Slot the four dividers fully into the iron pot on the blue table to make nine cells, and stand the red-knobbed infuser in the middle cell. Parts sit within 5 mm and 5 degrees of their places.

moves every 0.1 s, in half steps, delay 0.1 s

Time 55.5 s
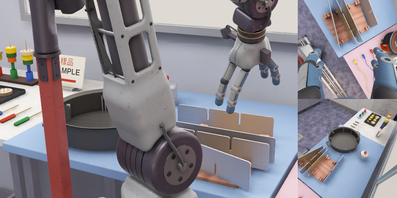C520 R554596523505594535581476553126t518426647i518574647m482574647r482426647e481503448

hold
B500504503
B500515511
B500529521
B501542531
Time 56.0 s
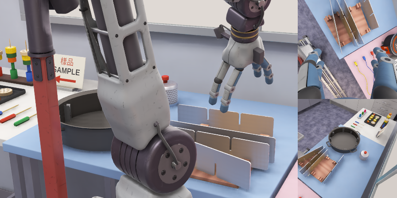C520 R548596526504594535580476555126t518426647i518574647m482574647r482426647e478503449

B502552538
B504559542
B506561543
B507558542
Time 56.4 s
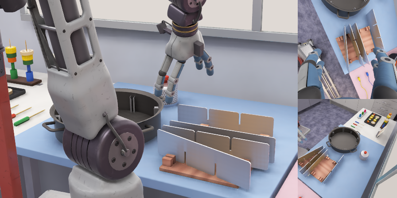C520 R514596547500594535573476564126t518426647i518574647m482574647r482426647e455503461

B508551538
B508542532
B507530523
B504515512
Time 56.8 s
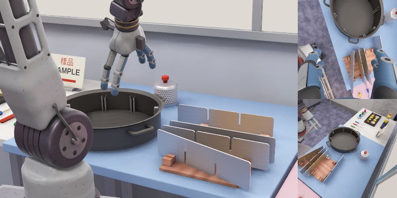C520 R481596564497594535566476572126t518426647i518574647m482574647r482426647e429503472

hold
hold
hold
hold
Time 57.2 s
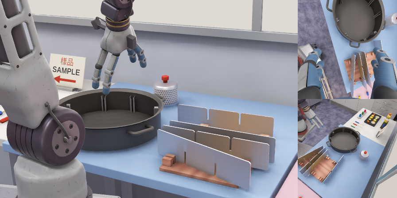C520 R477596565496594535565476572126t518426647i518574647m482574647r482426647e425503474

hold
R506504500t500502500i500499500m500499500r500501500
R516508501498498500500t500505500i500495500m500495500r500505500
R524510500496498500500t500508500i500492500m500492500r500508500
R530514500496498500500t500510500i500490500m500490500r500510500
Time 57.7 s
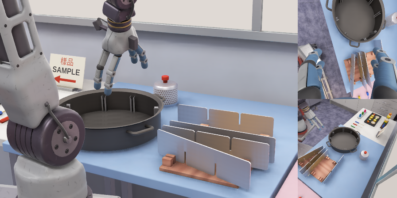C520 R479597565496594534564476573126t518429647i518572647m482572647r482428647e426502476

R538518499496496500500t500510500i500490500m500490500r500510500
R544522501494496502500t500508500i500489500m500489500r500511500
R550522500494496502500t500506500i500489500m500489500r500511500
R554524500494496500500t500505500i500489500m500489500r500511500
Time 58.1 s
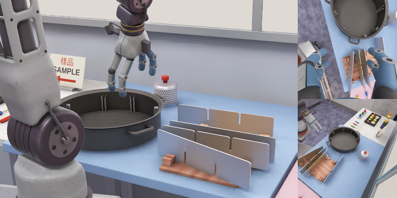C520 R487601565494595531563480575102t518441647i518559647m482559647r482441647e431501484

R554526500494496500500t500505500i500489500m500489500r500511500
R554526500494496500500t500507500i500489500m500489500r500511500
R554526500492496501500t500508500i500489500m500489500r500511500
R554524500492496499500t500508500i500489500m500489500r500511500
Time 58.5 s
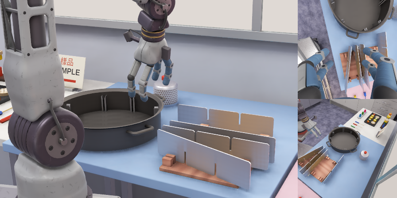C520 R498606565492596527560484578082t518448647i518546647m482546647r482454647e441500494

R554526500494496500500t500508500i500489500m500489500r500511500
R554526500494494500500t500509500i500488500m500488500r500512500
R554526500494494500500t500509500i500488500m500488500r500512500
R552524500494496500500t500509500i500488500m500488500r500512500
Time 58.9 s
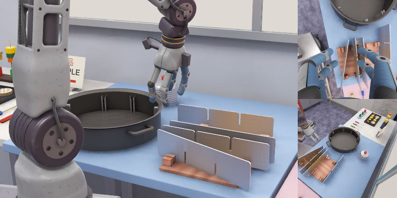C520 R510612565490597521557488581058t518458647i518533647m482533647r482467647e452501503

R552526500494496498500t500510499i500488499m500488499r500512499
R552526500494496498500t500511500i500488500m500488500r500512500
R550526498494496500500t500511500i500494500m500494500r500506500
R546526498494496500500t500511500i500495500m500495500r500505500
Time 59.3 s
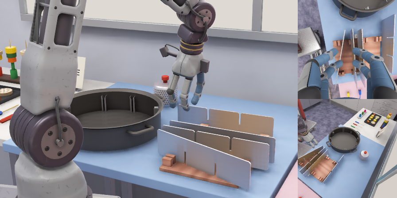C520 R522618565489598517555492583032t518471647i518519647m482519647r482481647e463503510

R544526501494496498500t500511500i500496500m500496500r500504500
R544526501494496498500t500508500i500498500m500498500r500502500
R542528501494496500500t500506498i500488496m500488496r500512496
R538528499494496500500t500501500i500499500m500499500r500501500
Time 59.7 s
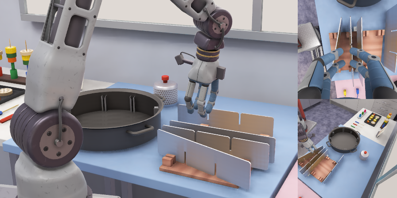C520 R532623564488599512552496585013t518484647i518513647m482513647r482487647e474507515

R536530499t500501500i500499500m500499500r500501500
R532530499498498498500t500507498i500493497m500493497r500507497
R524530500496498498500t500501500i500502500m500502500r500498500
R518530501t500501501i500503501m500503501r500497501
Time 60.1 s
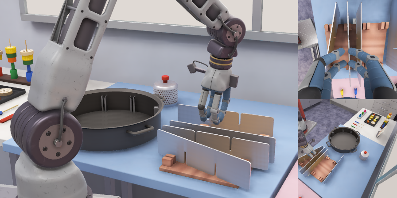C520 R539630564488599508550499587005t518487646i518509646m482509646r482491646e482511519

R510524501500498500500
R502516500
R500510500500500500500
R500506500
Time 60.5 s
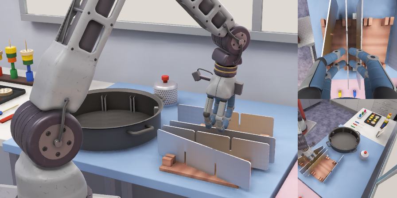C520 R542635564488599507549500587007t518488647i518511646m482511646r482489646e486514521

R500504500
hold
hold
hold
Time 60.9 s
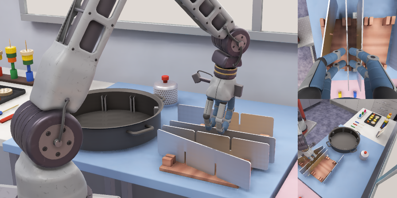C520 R542636564488599507549500587007t518488647i518511647m482511647r482489647e487514522

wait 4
R500516500
R500532498498500500500
R500538500
R502530500t500503500i500498500m500498500r500502500
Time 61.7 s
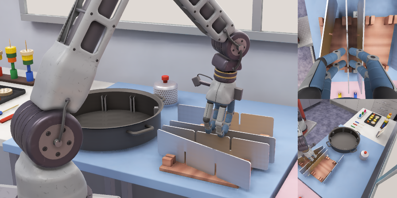C520 R542639564488599506549500587007t518488647i518511647m482511647r482489647e488515523

R502520502t500506500i500495500m500495500r500505500
R502510502
Rt500505500i500495500m500495500r500505500
R500502502t500506497i500493497m500493497r500506497
